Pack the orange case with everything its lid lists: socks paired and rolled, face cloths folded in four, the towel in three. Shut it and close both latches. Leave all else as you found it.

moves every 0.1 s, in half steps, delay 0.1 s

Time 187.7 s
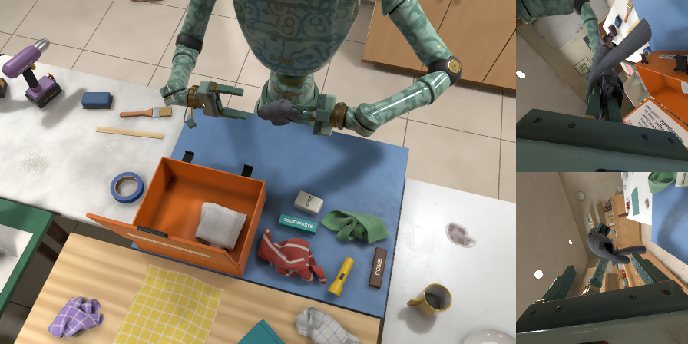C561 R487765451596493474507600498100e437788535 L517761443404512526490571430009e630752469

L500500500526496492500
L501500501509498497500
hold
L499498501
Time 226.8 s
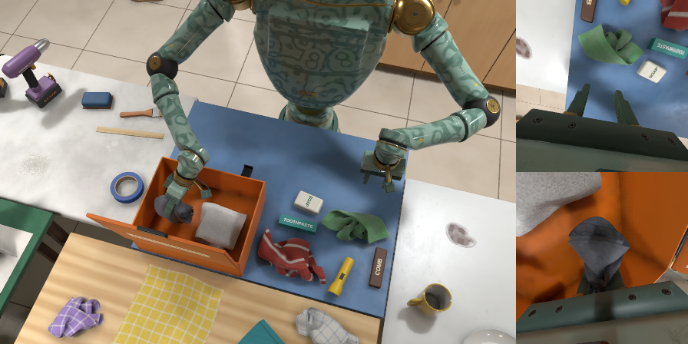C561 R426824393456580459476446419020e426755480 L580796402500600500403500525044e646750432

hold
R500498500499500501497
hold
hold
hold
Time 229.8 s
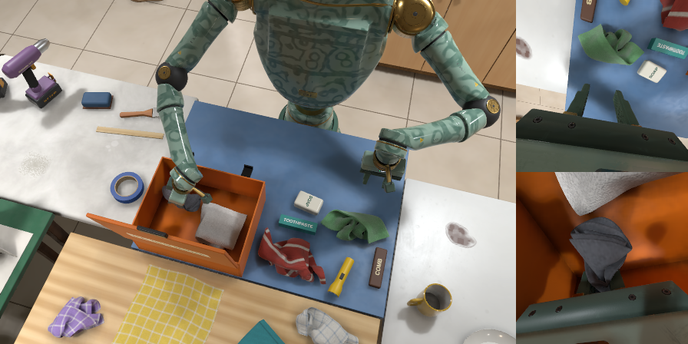C561 R430833409472595511472503404020e434755470 L580796402500600500403500525044e646750432

R501500501501500501497
hold
R500498500
hold
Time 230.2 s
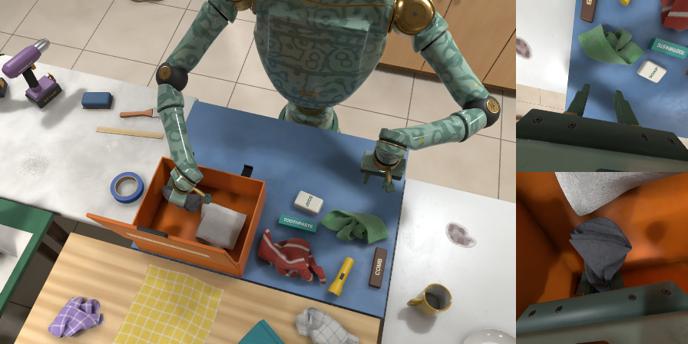C561 R430833409471595512472503404020e434755470 L580796402500600500403500525044e646750432

hold
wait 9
R503502509510500496500
R504504516519500494500
R505502517521500494497
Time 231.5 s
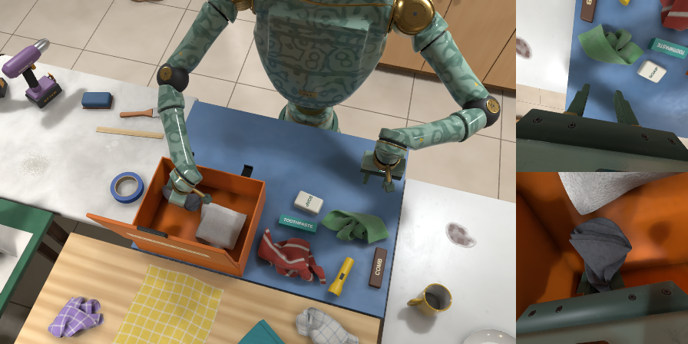C561 R430834411473595516472508404020e435755469 L580796402500600500403500525044e646750432

R505502517521500494500
R505500517521500494497
R505498517521500494500
R505498517524500494497
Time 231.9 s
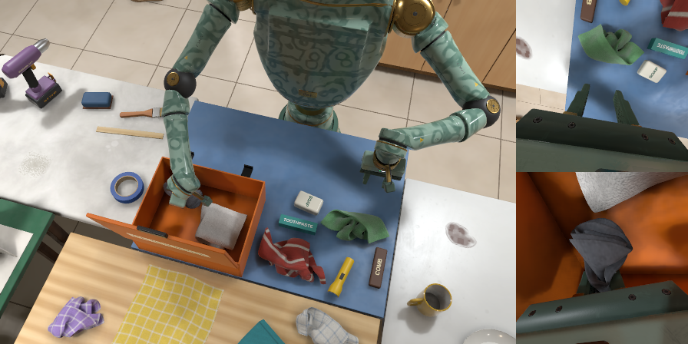C561 R431834414477592531473525407020e441756465 L580796402500600500403500525044e646750432

R504500516521500494500
R504500510513500496497
hold
R501498501500500500497
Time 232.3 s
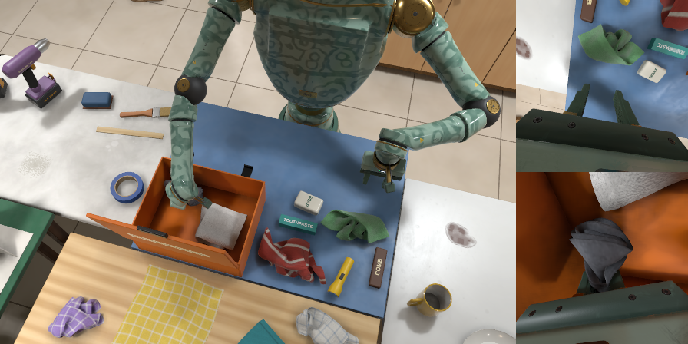C561 R432834417481588543474537411020e448756459 L581796402500600500403500525044e646750432

hold
R499500501500500500497
hold
hold
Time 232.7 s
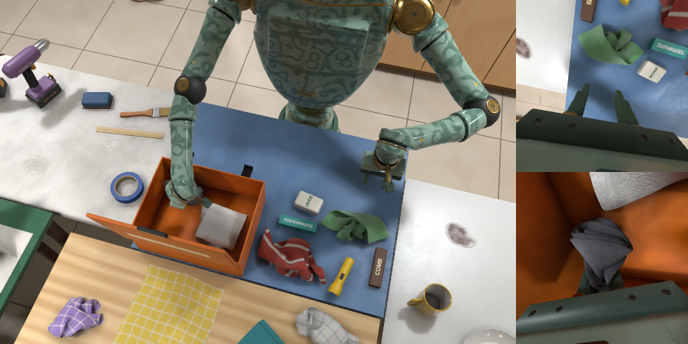C561 R432834417481588542474537411020e448756459 L580796402500600500403500525044e646750432

R501498501500500500512
hold
hold
hold
R501500501500500500512
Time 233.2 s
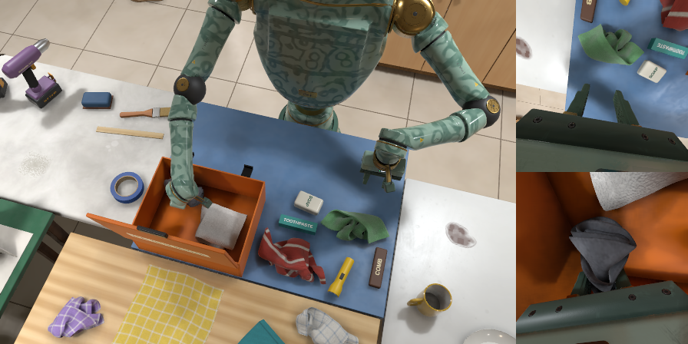C561 R432834417481589542474537411032e448756460 L580796402500600500403500525044e646750432

hold
hold
hold
R500498500500500500510
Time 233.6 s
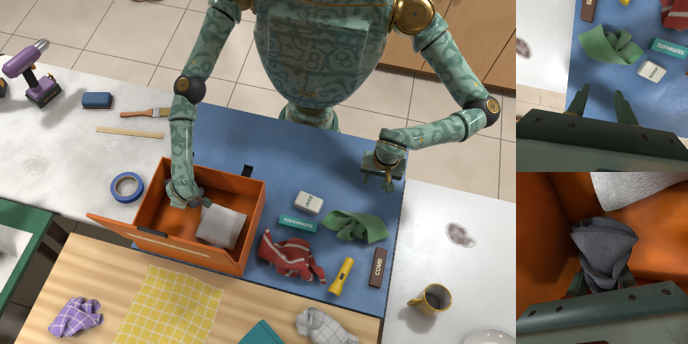C561 R432834417481588542474537411044e448756460 L580796402500600500403500525044e646750432

hold
hold
hold
hold
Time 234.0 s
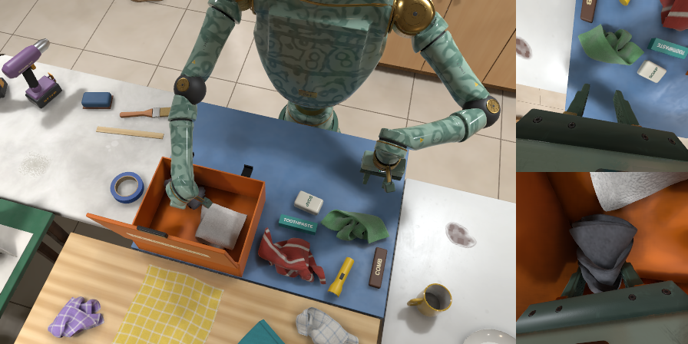C561 R432834417481588542474537411054e448756460 L580796402500600500403500525044e646750432

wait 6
R497496497496500501510
R496494493490500504520
R496494490487500504500
R497492491487500504507
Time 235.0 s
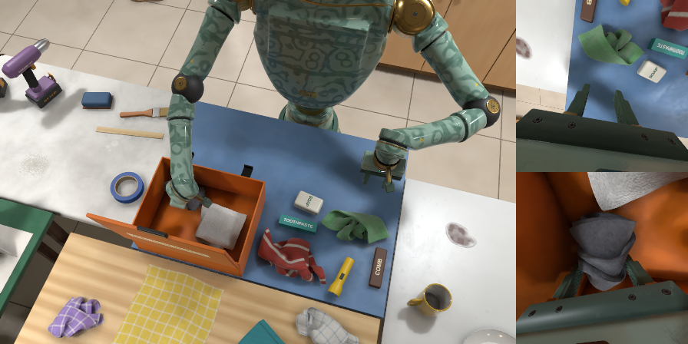C561 R431833416479590539474533410074e445756461 L580796402500600500403500525044e646750432

R497490491489500502500
R499490493491500503507
R499488493491500503500
R497488494491500503500
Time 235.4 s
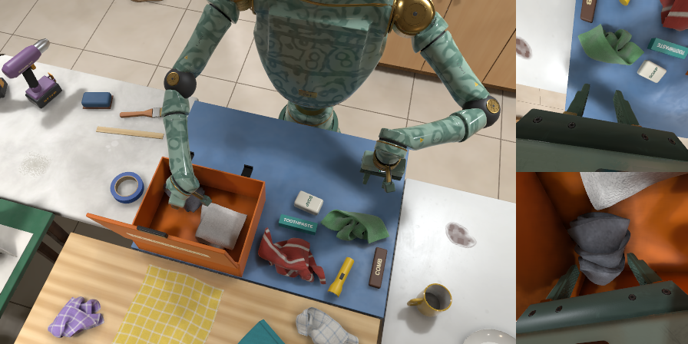C561 R431832414477592531473525407088e441755464 L580796402500600500403500525044e646750432

R499484496493500501500
R497480497496500501500
R499478496496500501500
R500478497496500501504
